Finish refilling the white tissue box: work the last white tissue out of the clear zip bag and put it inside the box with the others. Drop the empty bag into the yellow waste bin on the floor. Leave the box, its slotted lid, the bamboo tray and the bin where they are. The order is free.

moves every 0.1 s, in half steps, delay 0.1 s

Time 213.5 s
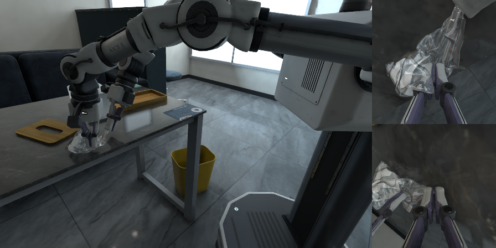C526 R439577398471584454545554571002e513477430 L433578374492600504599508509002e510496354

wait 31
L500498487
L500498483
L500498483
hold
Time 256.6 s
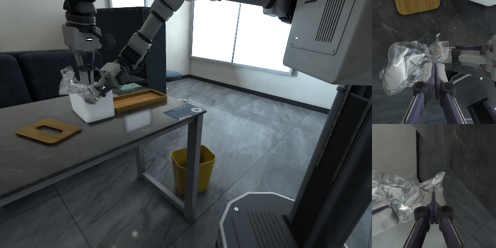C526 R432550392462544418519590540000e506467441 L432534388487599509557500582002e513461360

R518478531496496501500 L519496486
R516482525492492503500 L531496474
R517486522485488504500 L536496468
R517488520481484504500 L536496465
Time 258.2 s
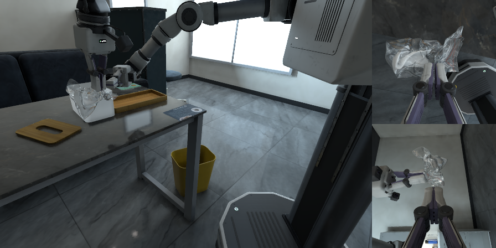C526 R441543408494500400500600500000e505491458 L445534375487599509557500582002e520440358

hold
hold
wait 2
R505496496
hold
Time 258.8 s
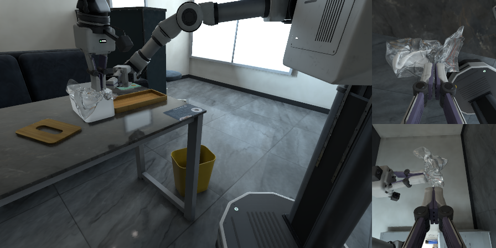C526 R441543408494500400500600500000e505491458 L445534375487599509557500582002e520440358

hold
hold
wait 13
R511496482500512500500
R521496464500526500500
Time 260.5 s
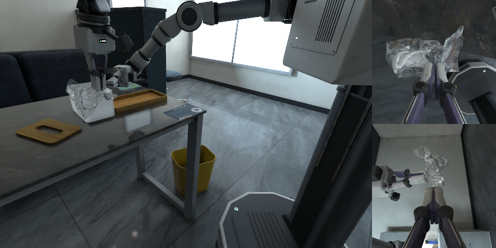C526 R442543407492500400500600500000e505489457 L445534375487599509557500582002e520440358

R528496454500532500500
R528496454502532499500
R523498458502530499500
R519498458502526499500
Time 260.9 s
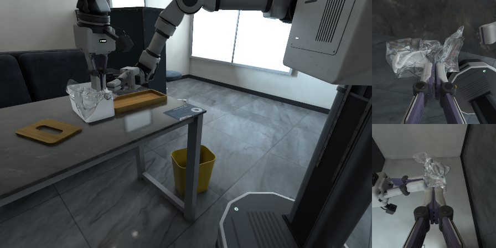C526 R446542398469500405500600500000e505475450 L445534375487599509557500582002e520440358

R509500463500516500500
R500498470
R495498474
R495498476
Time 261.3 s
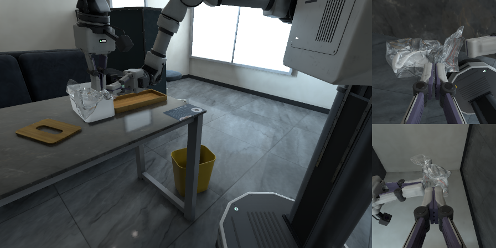C526 R447542392462500407500600500000e505473445 L445534375487599509557500582002e520440358

R493498478
R494498479
R494498479
R496498481
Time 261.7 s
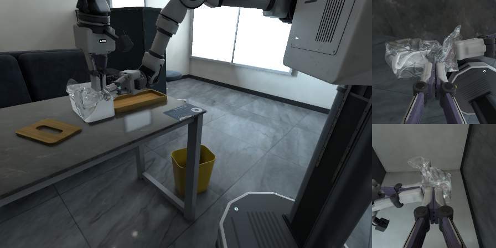C526 R445542387463500407500600500000e505474441 L445534375487599509557500582002e520440358

R496498481
R496498481
R498498487
hold
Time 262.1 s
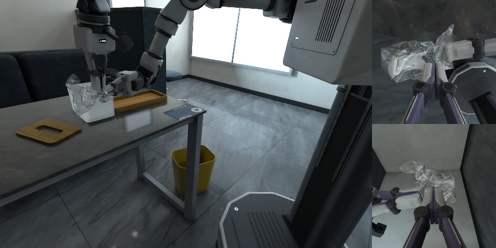C526 R444542384463500407500600500000e505475439 L445534375487599509557500582002e520440358

hold
hold
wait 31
R501502502
R500504503
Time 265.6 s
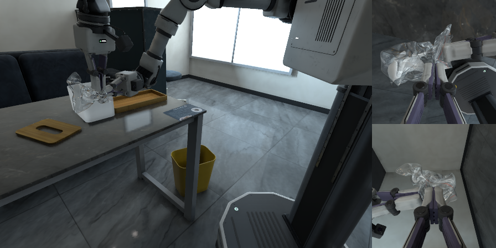C526 R444542384463500407500600500000e505475438 L445534375487599509557500582002e520440358

R498508504
R498508504
R498508504503502500500
R498504504
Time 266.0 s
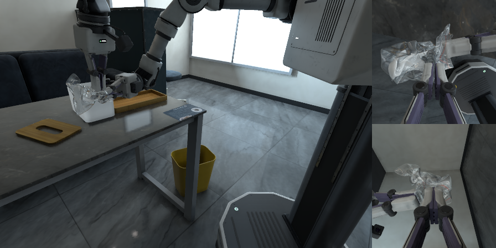C526 R443544385463500407500600500000e505477439 L445534375487599509557500582002e520440358

R501502502
R503500500500500500500
hold
hold
hold
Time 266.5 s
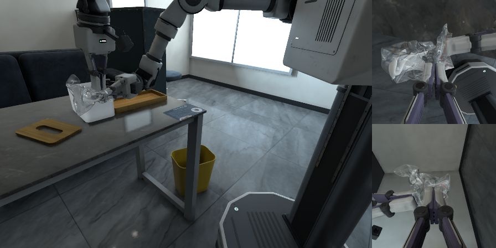C526 R443545385462501407500600501000e505478440 L445534375487599509557500582002e520440358

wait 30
R502496496
R501496492
R500496487
R500496487
R500494487
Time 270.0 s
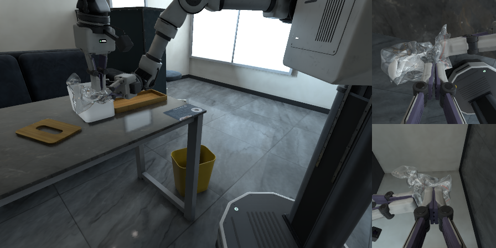C526 R442545384462501407500600501000e505478439 L445534375487599509557500582002e520440358

R502494489
R502494489498498501500
R502494489
hold
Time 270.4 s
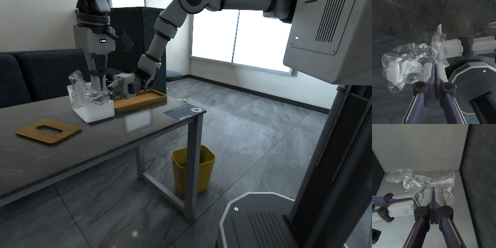C526 R442544381463500407500600500000e506478437 L445534375487599509557500582002e520440358

hold
hold
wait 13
R507498500 L506498498506502495500
R512498499 L510498497516504491500
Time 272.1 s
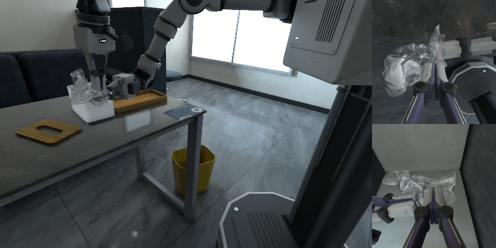C526 R442544381463500407500600500000e506478437 L445534375487599509557500582002e520440358

R515498496 L514498495520504487500
R515498496 L514498495522504486500
R515498496 L514498495522504486500
R516498498499500498500 L514500495522504486500
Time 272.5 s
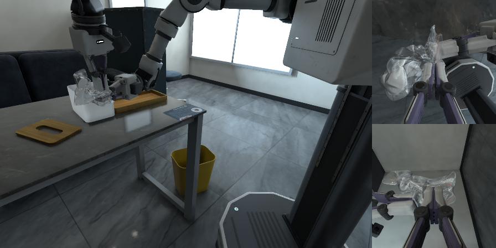C526 R444544381463500407500600500000e506476436 L447534374496597522558484580002e517441351

R516496498 L514500495521504484500
R516498498500500500500 L515498496521504484500
R513498498 L515498496522504486500
R516498498 L513498498522504486500
